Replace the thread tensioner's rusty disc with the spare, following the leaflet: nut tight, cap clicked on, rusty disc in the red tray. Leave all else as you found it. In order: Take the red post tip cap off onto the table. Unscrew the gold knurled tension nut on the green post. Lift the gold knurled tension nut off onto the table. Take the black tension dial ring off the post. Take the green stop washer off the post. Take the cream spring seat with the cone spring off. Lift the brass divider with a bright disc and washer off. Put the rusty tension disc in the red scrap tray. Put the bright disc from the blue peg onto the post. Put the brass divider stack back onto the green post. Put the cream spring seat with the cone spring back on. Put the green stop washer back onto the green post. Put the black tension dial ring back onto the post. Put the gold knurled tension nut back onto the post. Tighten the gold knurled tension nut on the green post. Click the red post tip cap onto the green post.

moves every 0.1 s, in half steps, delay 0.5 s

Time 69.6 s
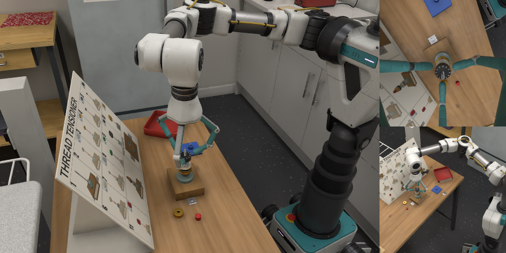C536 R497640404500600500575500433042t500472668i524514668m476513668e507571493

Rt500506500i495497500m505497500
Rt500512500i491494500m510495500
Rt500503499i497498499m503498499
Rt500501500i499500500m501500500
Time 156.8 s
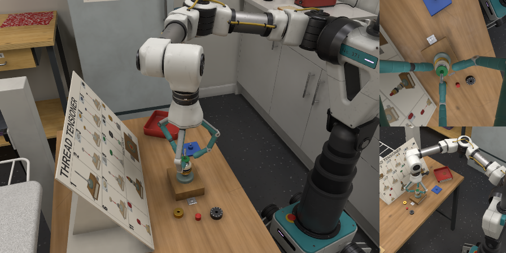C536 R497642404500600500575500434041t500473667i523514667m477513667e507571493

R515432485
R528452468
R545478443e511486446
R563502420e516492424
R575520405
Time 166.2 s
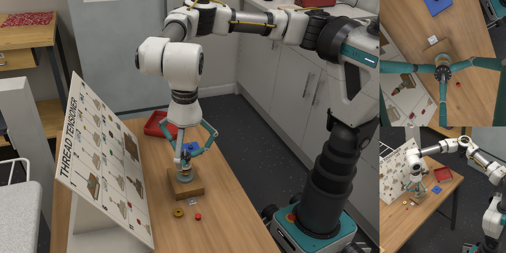C536 R497641404500600500575500434030t500479666i519511667m481511667e507571493

R503464499m499500500
R503442497i501501501
R502428494
R501436492500496500500e507464488
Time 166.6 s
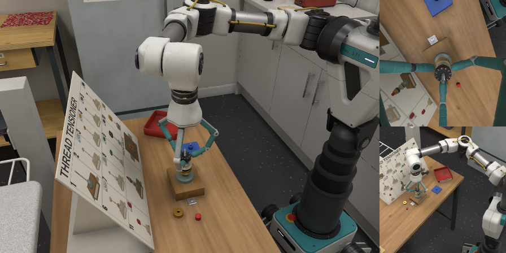C536 R497641404500600500575500433036t500476666i521512667m479513667e507571493

R501454487500490500500e506476485
R500474485500474500500
R500488483500456500500
R500496478500436500500
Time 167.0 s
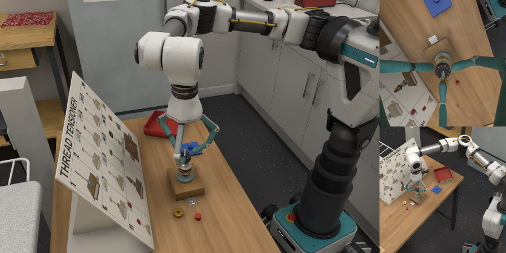C536 R497634404500600500575500434039t500474667i522513667m478513667e507567492

R499500471500420500500
R497502464500410500500
R497506460499406502500
R497506460499404502500
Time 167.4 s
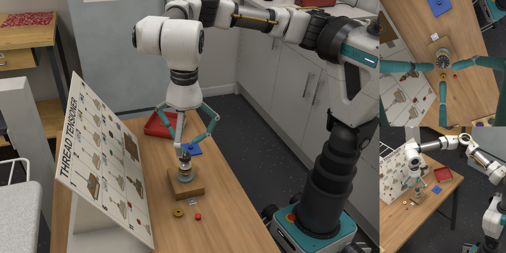C536 R496628402500600500580500440039t500474667i523513668m478513667e508564490

R497506460499404502500
R497506460499404502500
R497508460499404502500
R496510462499404502500
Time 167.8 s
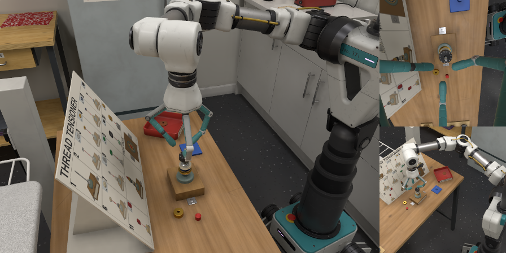C536 R496629397501600500599499487039t500474667i523513668m478513667e509565485

R497512464500404500500
R498514467500404500500
R498516469500406500500
R498516473499412502500
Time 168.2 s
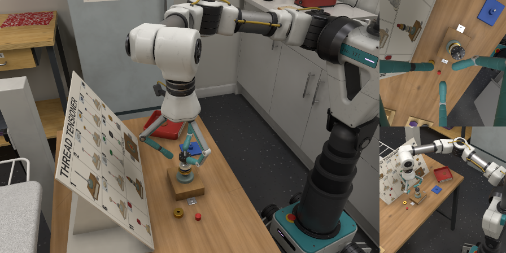C536 R495630391500600500594500533039t500474667i523513668m478513667e510567478

R500516478499422502500
R500516483499440502500
R500520485500460500500
R499536482500478500500
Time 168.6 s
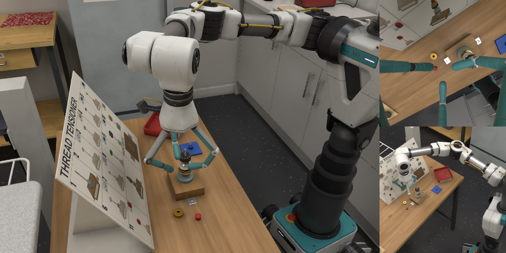C536 R494632386501600500563499577039t500474667i523513668m478513667e512569472

R499558480
R500576483
R503584488
R502586494
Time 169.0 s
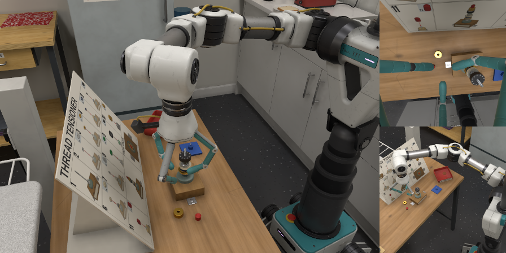C536 R493635382500600500526500596039t500474667i523513668m478513667e513571468

R503584499
R503574499
R502558501
R504536500
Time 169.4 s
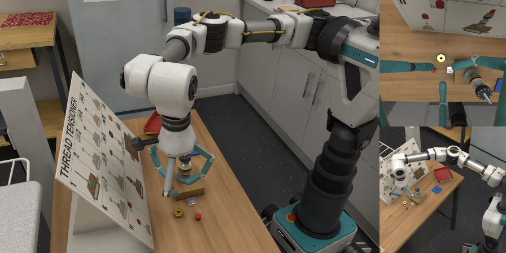C536 R493645379500600501520499598039t500474667i523513668m478513667e513576466

hold
hold
hold
hold
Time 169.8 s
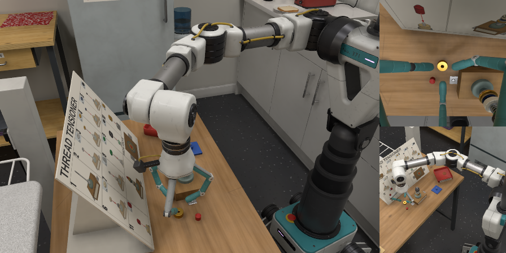C536 R493660379500600501520499598039t500474667i523513668m478513667e513583466

R503506499
R502514501
R502520501
R503520499
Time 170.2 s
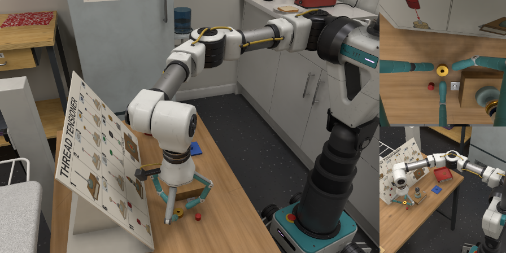C536 R493662379500600500520500598039t500474667i523513668m478513667e513584466

R503514499
hold
hold
R502500501
hold
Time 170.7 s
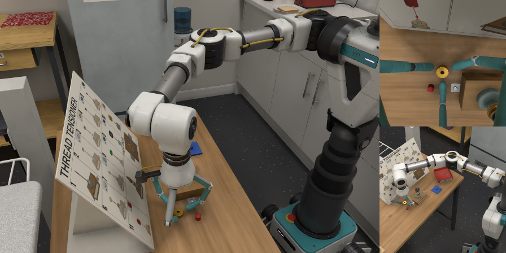C536 R493665379500600500520500598039t500474667i523513668m478513667e513586466

Rt500499501
Rt500505501i495497500m504497501
Rt500510501i490494500m509495501
Rt500512500i490494500m510494500
Rt500502499i497498498m503498498
Rt500502498i496498497m504498497
Rt500504496i494496495m507496495
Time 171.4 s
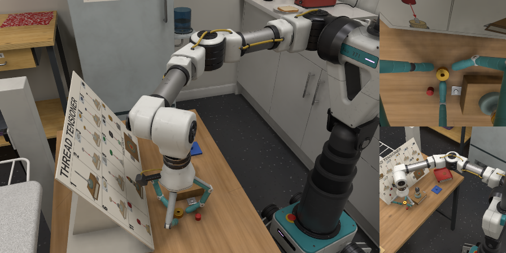C536 R493666379500600500520500598037t500475667i521512668m478513667e513586466

Rt500504498i494497497m506496497
Rt500505498i493497497m507496497
hold
hold
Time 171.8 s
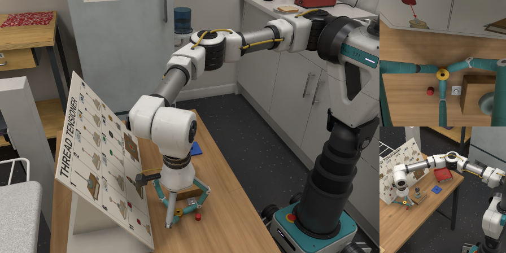C536 R493666379500600500520500598022t500483667i515508667m484509667e513586466

hold
R503492499
R503484499
R503468499
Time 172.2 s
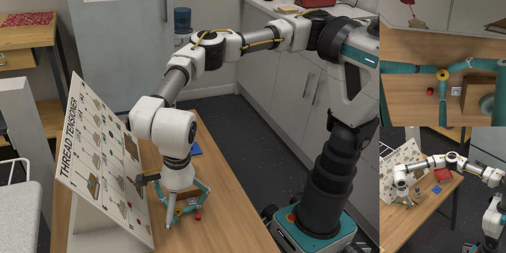C536 R493666379500600500520500598020t500484666i514508666m485509667e513586466

R503450499
R503420499
R504396500
R505380504
R505382509
R505402513
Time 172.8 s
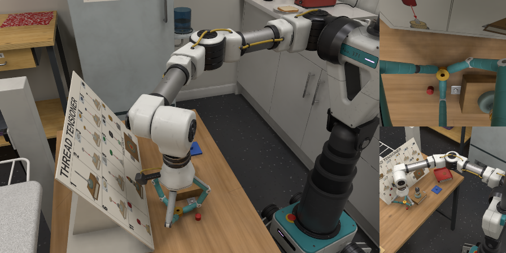C536 R493662379500600500520500598020t500484666i514508666m485509667e513584466

R506426517500498500500
R505454515500486500500
R504472512500470500500
R504480512501448498500
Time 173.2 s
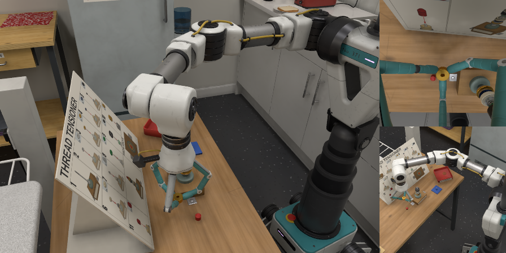C536 R493647379500600500520500598020t500484666i514508666m485509667e513576467

R505482513500430500500
R507482516500416500500
R508482518500408500500
R507482520500406500500
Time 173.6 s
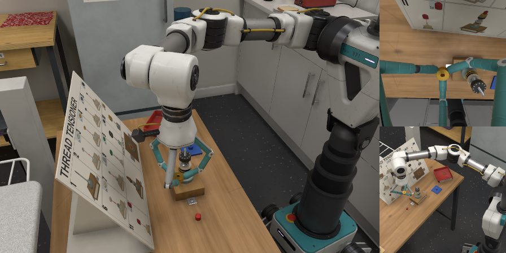C536 R493636382500600500516500599020t500484666i514508666m485509667e512571469

R506484522500404500500
R507486525500404500500
R506488526500404500500
R506488526500404500500
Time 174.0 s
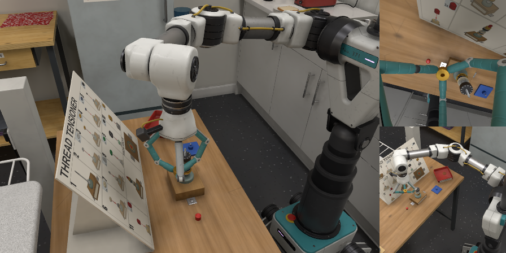C536 R494633384500600500471500596020t500484666i514508666m485509667e512570472

R506488526500404500500
R508490527500404500500
R508490529500404500500e493496527
R508492529502404501500
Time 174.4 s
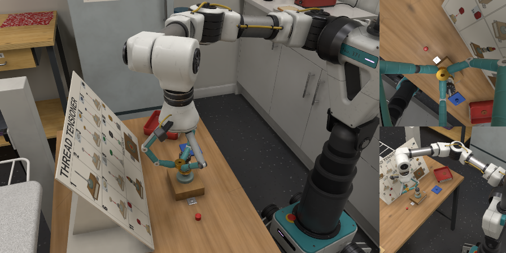C536 R494631388500600500426500567020t500484666i514508666m485509667e510570476

R508492529502404501500
R508492527501404498500
R508492527501404498500
R508492527501404498500
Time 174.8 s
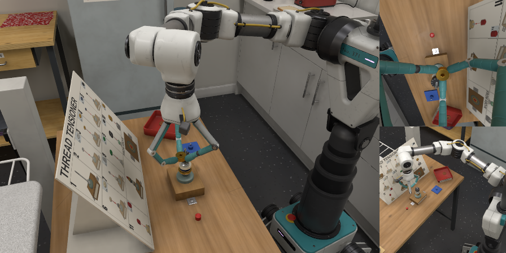C536 R495630393500600499402500519020t500484666i514508666m485509667e509570480

R509492525500404500500
R507494520500410500500
R505496515500418500500
R505500513500434500500
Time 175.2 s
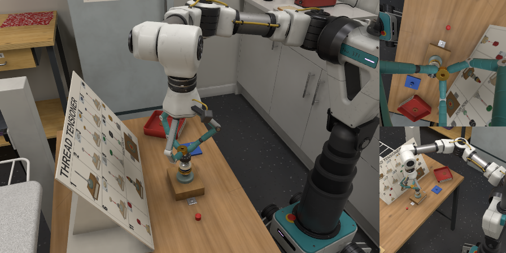C536 R496629398500600500406500466020t500484666i514508666m485509667e508569485

R505502513500452500500
R505512513
R504522510
R504520506502496501500
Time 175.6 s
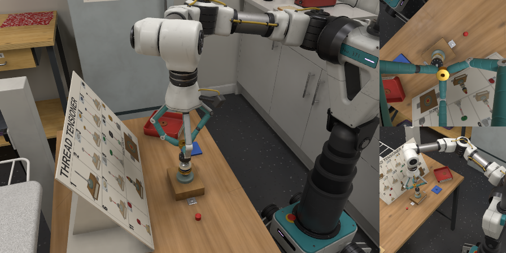C536 R496628401500600500431500427020t500484666i514508666m485509667e507570489

R503512503
hold
hold
hold
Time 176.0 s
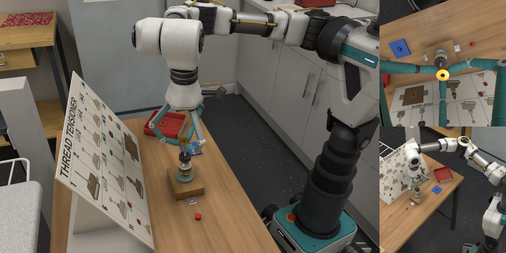C536 R497629403500600500452500412020t500484666i514508666m485509667e507571491

hold
R504502500
R504506500
R504510500
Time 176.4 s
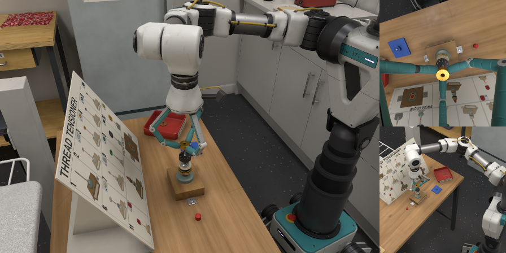C536 R497632404500600500453501412020t500484666i514508666m485509667e507572491

R504510500t500504499i494496497m506495496
R503510499
R503510499
R503510499
R503512499
R503512499
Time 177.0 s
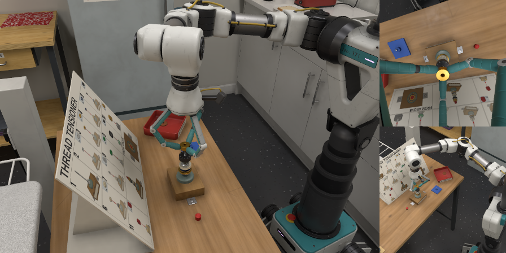C536 R497633404500600501453501412020t500484666i514508666m485509667e507573491

R503512499
R503512499
R504510500
R504508502
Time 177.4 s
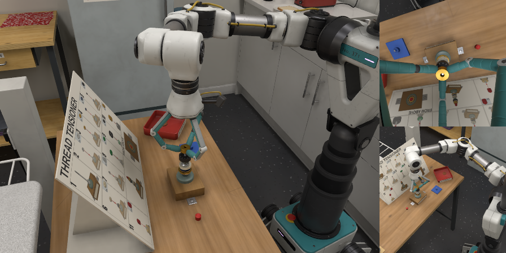C536 R497635404500600501453501412020t500483667i514507666m485508666e506574492

hold
R503498499
R503496499
hold
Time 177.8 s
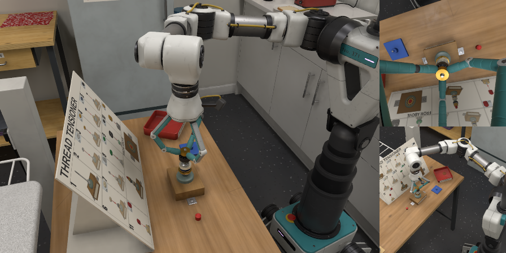C536 R497637404500600500453500412020t500483666i514507666m485508666e506575492

hold
hold
hold
R503498499499522502500
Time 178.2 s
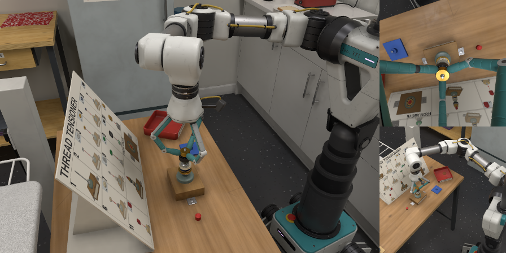C536 R497638404500600501453501412020t500484666i514507666m485508666e506575492

R503498499499548502500t500506497i493496497m508496497
R502498501499586502500i492496496m508495496
R504498500500614500500
R504498500500632500500t500506497
R504498500500640500500
R504498500500644500500
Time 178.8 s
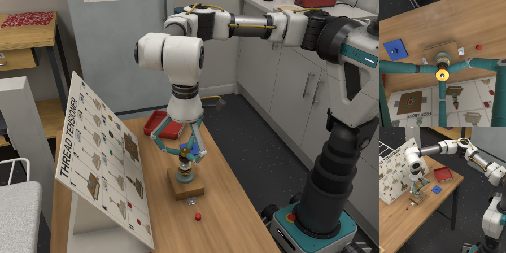C536 R497637404500600500445500417020t500484666i514507666m485508666e506575492

R504498500500646500500
R504498500500646500500
R504498500499644502500e500494504
R504498500499644502500
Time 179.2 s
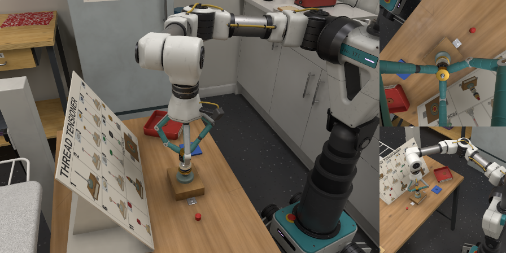C536 R497637404500600500408500460019t500484666i514507666m486509666e506575492

R504498500500644500500
R504498500500646500500
R504498500500646500500
R504498500500644500500
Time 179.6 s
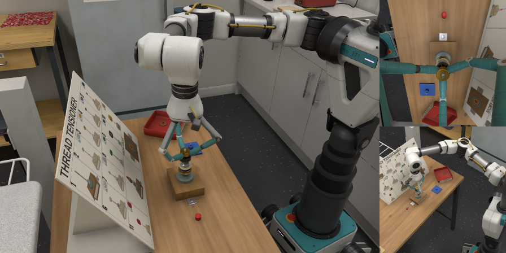C536 R497638404500600500413500549019t500484666i514507666m486509666e506575492

R504498500500644500500
R504498500500644500500
R504498500502646501500i490497496m506494496
R504498500502644501500e501492498
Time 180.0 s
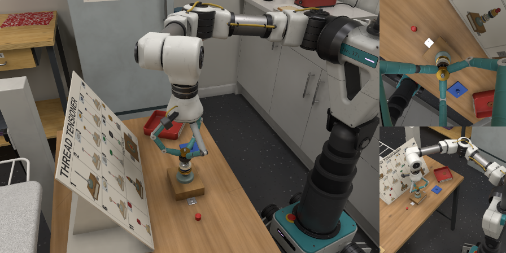C536 R497638404500600500476500597019t500484666i515507666m486509666e506574492

R504498500502644501500
R505498498499644502500
R505498498499646502500
R505498498500646500500
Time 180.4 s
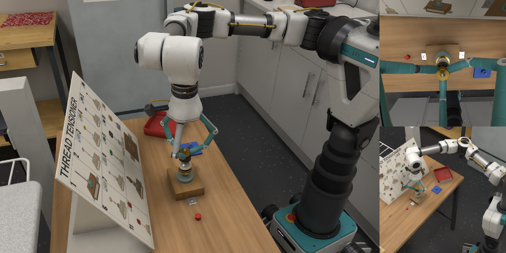C536 R497638404501600500545500589019t500484666i515507666m486508666e506574492

R503500497500646500500
R503500497500644500500
R503498499500644500500e501490498
R503498499500644500500
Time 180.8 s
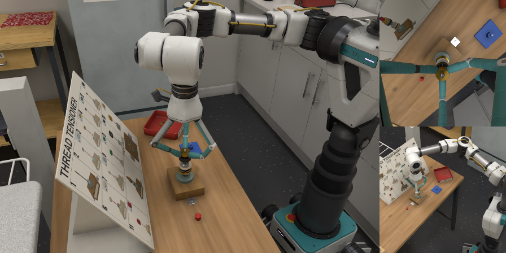C536 R497638404500600500596500529019t500484666i514507666m485508666e507572493

R503498499500642500500
R503500499500622500500
R503500499500596500500
R503498499500560500500
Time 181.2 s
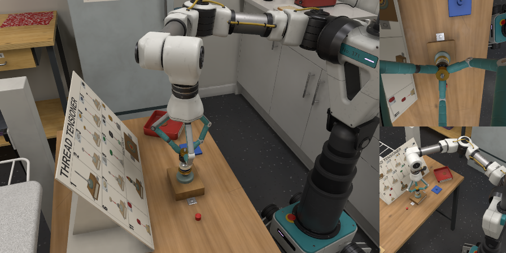C536 R497638404500600500586500450019t500484666i514507666m485508666e507571493

R503498499500532500500
hold
hold
hold
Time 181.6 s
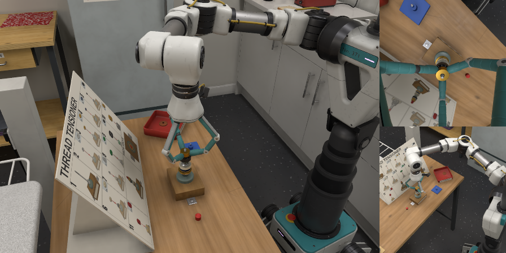C536 R497638404500600499523499403019t500484666i514508666m485508666e507570493

hold
Rt500503498i496498498m504497498
Rt500499500i499500500m501500500
Ri501500500m499500500
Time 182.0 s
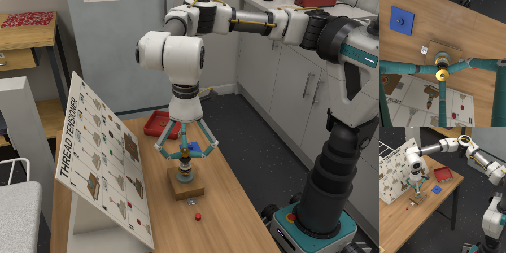C536 R497638404500600499509499400019t500484666i514508666m485508666e507570493

Rt500499500i501501500m499501500
Rt500498500i502501500m498501500
Rt500497500i502502500m498501500
hold
Ri502501500m499501500
R503498499502488501500t500499501
R503498499502466501500
R503498499500434500500t500499501i501501500
R503498499500400500500i501501501
